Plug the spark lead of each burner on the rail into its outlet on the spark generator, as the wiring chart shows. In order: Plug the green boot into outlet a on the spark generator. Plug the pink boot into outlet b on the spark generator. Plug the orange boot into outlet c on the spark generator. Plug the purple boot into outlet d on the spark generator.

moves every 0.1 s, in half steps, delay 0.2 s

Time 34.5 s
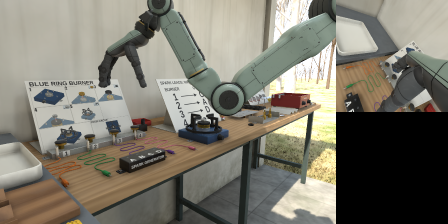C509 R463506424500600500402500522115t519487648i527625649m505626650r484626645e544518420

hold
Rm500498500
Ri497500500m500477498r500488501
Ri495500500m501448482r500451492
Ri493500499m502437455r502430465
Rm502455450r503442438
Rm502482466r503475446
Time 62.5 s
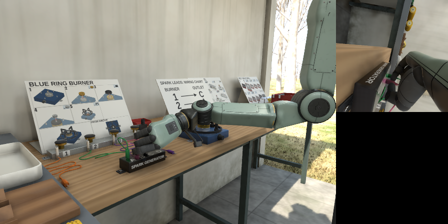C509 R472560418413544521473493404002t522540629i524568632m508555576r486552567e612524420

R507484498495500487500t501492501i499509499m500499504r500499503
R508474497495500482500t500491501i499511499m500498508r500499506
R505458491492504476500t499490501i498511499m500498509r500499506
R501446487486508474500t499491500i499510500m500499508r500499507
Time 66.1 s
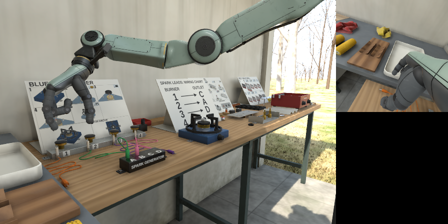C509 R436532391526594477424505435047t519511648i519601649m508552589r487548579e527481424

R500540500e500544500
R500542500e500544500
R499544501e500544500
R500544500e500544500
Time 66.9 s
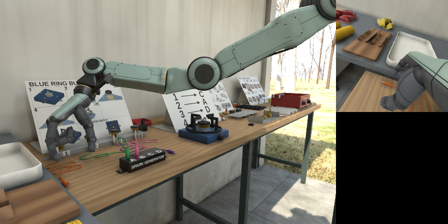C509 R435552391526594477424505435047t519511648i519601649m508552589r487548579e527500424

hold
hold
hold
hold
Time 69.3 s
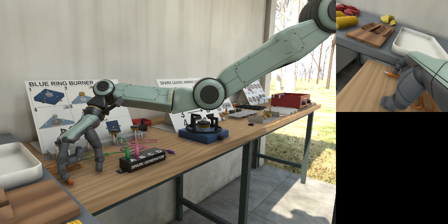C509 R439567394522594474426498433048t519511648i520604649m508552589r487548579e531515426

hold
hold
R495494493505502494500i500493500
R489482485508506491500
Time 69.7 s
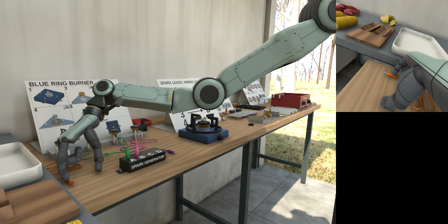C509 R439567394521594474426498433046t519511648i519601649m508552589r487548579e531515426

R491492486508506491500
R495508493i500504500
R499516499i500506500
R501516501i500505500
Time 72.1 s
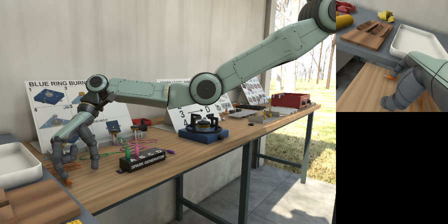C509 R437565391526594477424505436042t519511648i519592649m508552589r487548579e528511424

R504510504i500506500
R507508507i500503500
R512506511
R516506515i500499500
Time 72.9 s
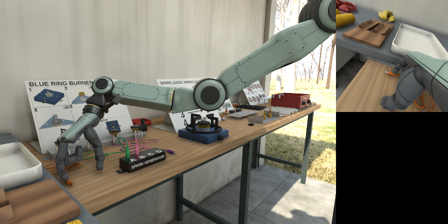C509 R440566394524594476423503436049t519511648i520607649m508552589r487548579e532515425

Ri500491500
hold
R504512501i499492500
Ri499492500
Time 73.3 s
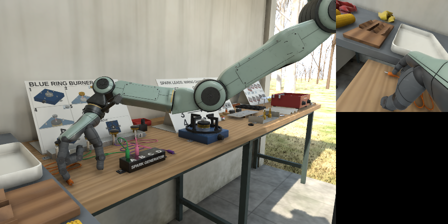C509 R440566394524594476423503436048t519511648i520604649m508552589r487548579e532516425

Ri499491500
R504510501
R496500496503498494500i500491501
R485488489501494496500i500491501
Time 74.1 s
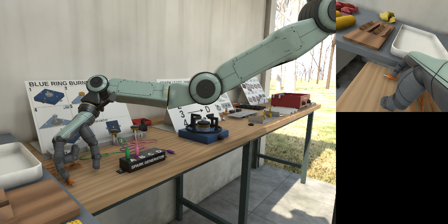C509 R438565392526594477425505434043t519511648i519594650m508552589r487548579e528510424

R503514503i500505499
R507510507
R509506511
R512506511
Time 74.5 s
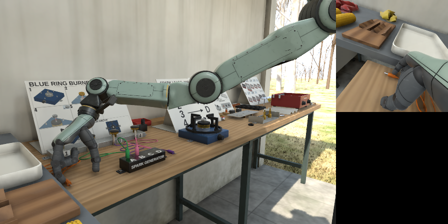C509 R438567392526594477425505434048t519511648i520603648m508552589r487548579e528510424

R515508514i500496501
R516508515i500495501
R509510508i499494501
R501512499i499493501
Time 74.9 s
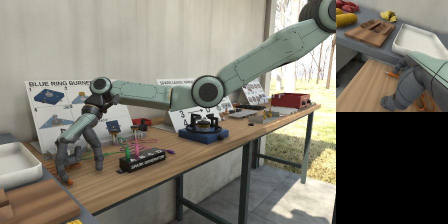C509 R440566394525594477425504434049t519511648i520606648m508552589r487548579e530513425

Ri499492501
Ri499493500
R503514503
hold
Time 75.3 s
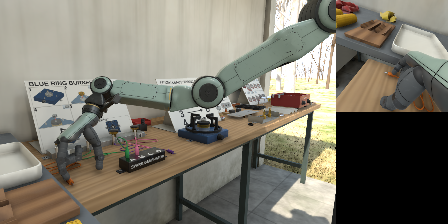C509 R439566394525594477425503434047t519511648i520602649m508552589r487548579e530514425

hold
hold
R495496493506498500500
R488482486510496504500
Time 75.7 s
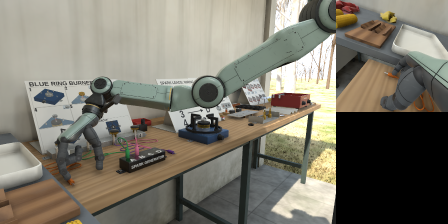C509 R439566394525594477425503433046t519511648i520600649m508552589r487548579e530513425

R487492488510496504500
R494508495506498503500i500502500
R500518500i500504500
R501514501501500501500i501504500
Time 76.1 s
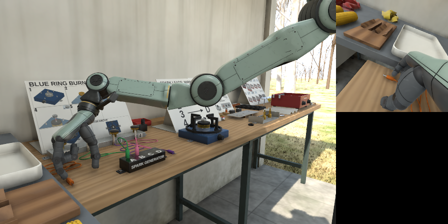C509 R437565392523596483427505432044t519511648i519597649m508552589r487548579e529512423

R503508503
R504504504
R507502507
R510500509
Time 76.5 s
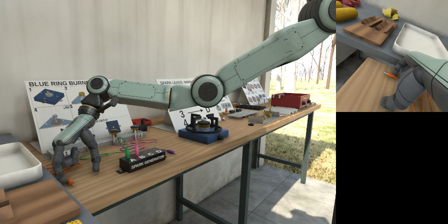C509 R438567393522596483427505432047t519511648i520602649m508552589r487548579e529512423

R513502512i500498500
R513504512i500497500
R506506505i500496500
R499506499i500494501
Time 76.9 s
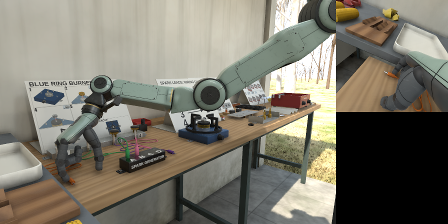C509 R439567394522596483427504432048t519511648i520604649m508552589r487548579e531515424

hold
hold
Ri499495500
hold
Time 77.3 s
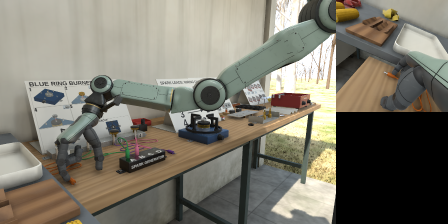C509 R439567394522596483427504432047t519511648i520602649m508552589r487548579e531515424

hold
R496494496497502494500i500496500
R493482493493504490500
R493492496494504492500i501499500
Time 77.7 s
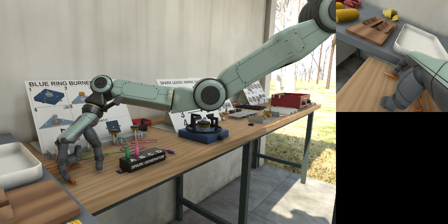C509 R439566394522596482427504432046t519511648i519600649m508552589r487548579e531515424

R497510497496502496500i500502500
R500518497i500503500
R500514500500500500500i500503500
R503510503
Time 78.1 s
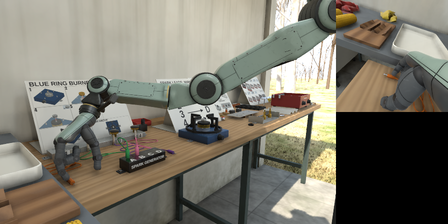C509 R438566393526594477426505433046t519511648i519599649m508552589r487548579e528511425

R507508507
R512506511
R515506514i500497500
R507508507i500495500
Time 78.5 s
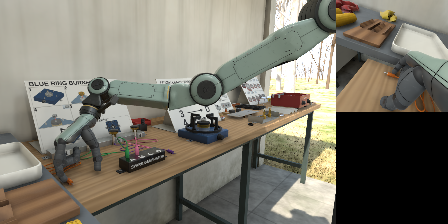C509 R439567393526594477426504433048t519511648i520604649m508552589r487548579e529511425

R500510500i500494500
R497510497i499494501
Ri499494501
hold
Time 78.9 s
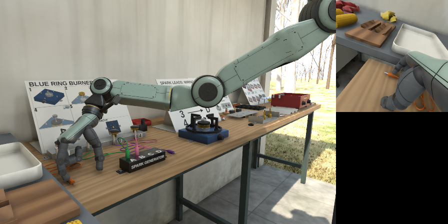C509 R439567394525594477426504433047t519511648i520603648m508552589r487548579e530513425

hold
hold
R497494494507496501500
R492482488510490504500
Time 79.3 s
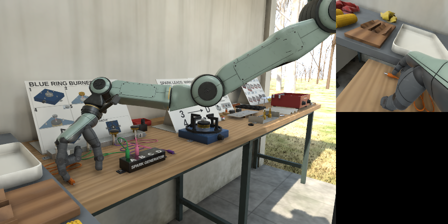C509 R439566394525594477426503433047t519511648i520601649m508552589r487548579e529512425

R491492489509490505500
R497508494i500502500
R500516500503498503500i500503500
R499514501
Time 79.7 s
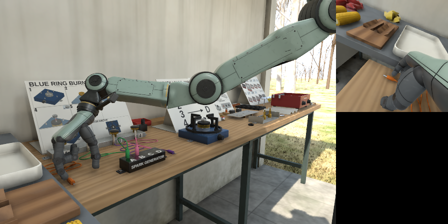C509 R438565392524596483429505429045t519511648i519598649m508552589r487548579e528510423

R501508501
R504502504
R509500508
R509500511
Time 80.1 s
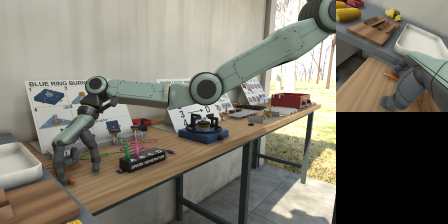C509 R438568393523596484430505429046t519511648i519601649m508552589r487548579e528510423

R510500512
R510500512
R504502504
R497502494
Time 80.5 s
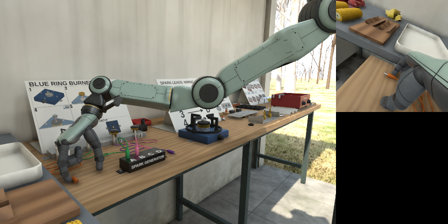C509 R440567395523596484430505429047t519511648i519601649m508552589r487548579e530514424

hold
Ri501500499
R500500500
hold
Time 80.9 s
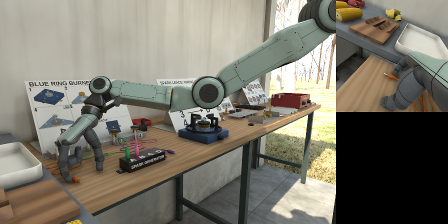C509 R440568394523596484430505429046t519511648i519600649m508552589r487548579e530514424

Rt500501499i500499497
R499502499t500504493i500495491
R497504497t501509486i501492487
R496508496t502510482i502491486
R494510495t502509487i502492491
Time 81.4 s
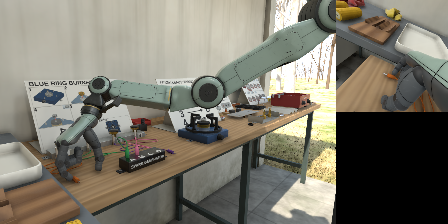C509 R440568394523596484430505429040t520515644i520596642m508552589r487548579e530513424

R494510495t501509494i501491496
R496510496t501510498i501494499
R496510496499502499500t500507500i500495500
R497512494497504497500i500496501
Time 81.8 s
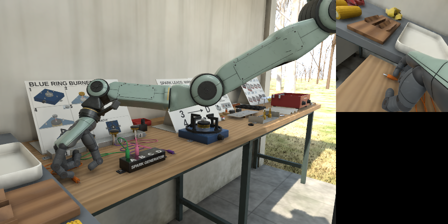C509 R438570393523596484430505429021t522527629i523584630m508552589r487548579e529511423

R497512494494506497500t500499500
R497514494494506497500t501500500
R497514494494506497500t500498500
R497514494494506495500t500502499i500500501m500500499r500500499
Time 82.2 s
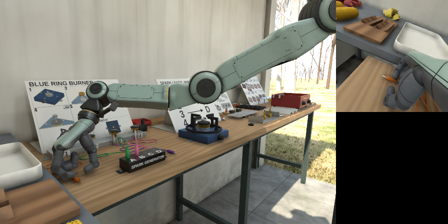C509 R437571392523595480428503431013t522532629i524576628m508552589r487548579e528510424

R497514494494508495500t500502500i499504503m500500501r500500501
R498514496496508496500
R498514496494506497500i499506504r500500501
R498516496493506496500i499506504
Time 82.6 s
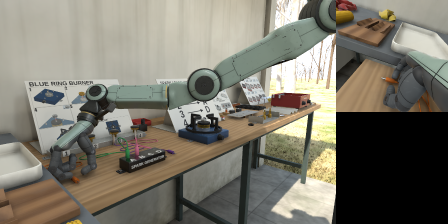C509 R436571390524594474424502435011t522534628i524575628m508552589r487548580e527508424

R497518494494506495500i498507505
R496518496495506493500
R497518494497506494500i497509506
hold
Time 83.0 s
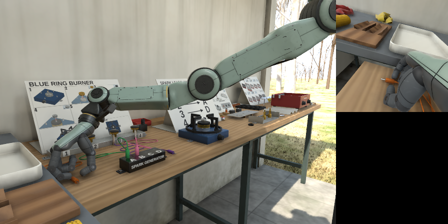C509 R435572390524592468422499438010t522534629i525575628m508552590r487548580e527507425

hold
Ri498507502
Rt500502500i500500501
Rt500505500i501494499
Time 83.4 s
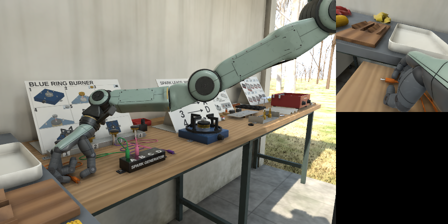C509 R435573390523591466420498439012t522534629i523578632m508552590r487548580e527508425

R500504494i501493499
Ri501493499
Ri501494499
Rt500501500i501495500
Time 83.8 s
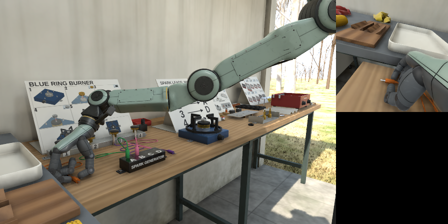C509 R435573389524591467420499440005t523538628i524572631m508552590r487548580e527508425

Rt500502500i500499500
Rt500500499i500498498m500500499r500500499
Rt500504498i501495497m500500496r500500496
Rt501507496i502492495
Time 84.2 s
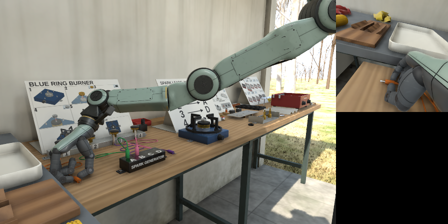C509 R435573389525591467420500439001t523540628i525568631m508552590r487548580e526507425

Rt500504498i501495498m500500496r500500496
Rt500504499i500496499m500500496r500500496
R499492499503498503500m500500496
R500480500505498507500m500500496r500501497
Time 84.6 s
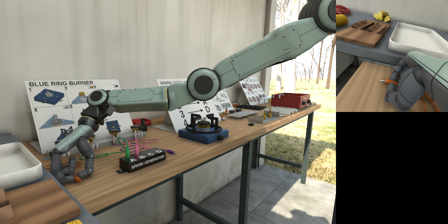C509 R435573389525591467420500439000t523540628i525566629m508552585r487548575e526507425

R500470500508496512500t501506498i501495498m500500496r500501497
R504468501511494518500m500500496r500501497
R504462501514492524500t501508497i501493497m500500496r500501497
R509458502517490526500t501509496i502492496m500501497
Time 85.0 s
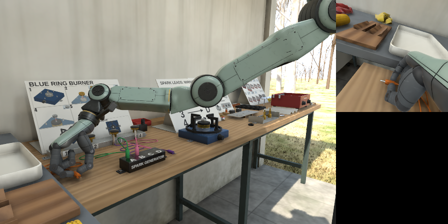C509 R435569389519594472422497437000t523540628i525566630m508552580r487549571e529512424

R512454505518490528500t501510496i502491496r500501498
R516452506517490529500t501512495i502490495m500501499r500502499
R520452511517490529500t501512494r500502499
R525454515518490528500
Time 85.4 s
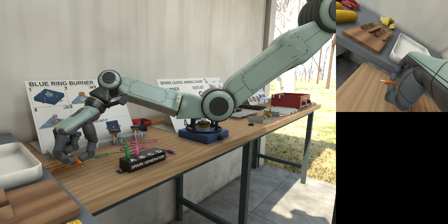C509 R436559391500599486428490432000t523540629i526565630m508553576r487550568e537523422

R529456519518490528500
R535458521518490528500
R539462525518490528500
R545468528518490528500
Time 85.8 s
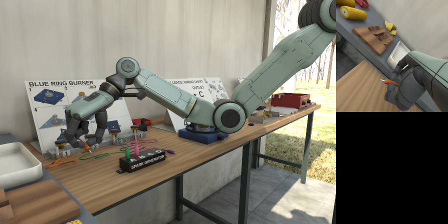C509 R441549395478598499436485425000t523540629i526565630m508554576r487552568e546532420

R549472532518490528500
R552476535518490528500
R555482537518490528500
R555490540518490528500
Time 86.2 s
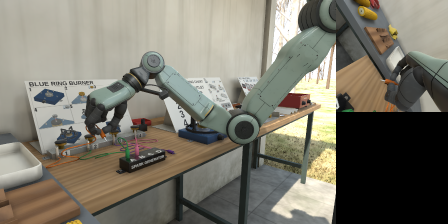C509 R451541401457590510445483418000t523540629i526565630m508554576r487552568e557541421

R557496542518490528500
R558504540520490529500
R557510542518490530500
R555518540517490529500
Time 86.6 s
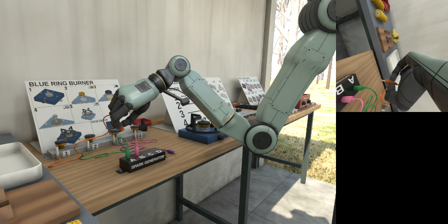C509 R463538410437576517456484412000t523540629i526565630m508554576r487552568e573550423

R551526539518492528500
R544536535520492529500
R535544530518490530500
R526550524517490529500t501511495i501491496
